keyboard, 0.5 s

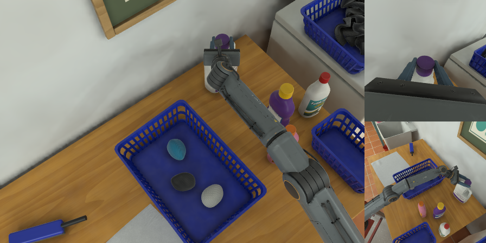R 71 1120 911, 7 44 90, 100 -1 -8, 56. Camera 1393, -7 89 45, 100 8 0

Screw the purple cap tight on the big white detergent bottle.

> r7 e1 z17
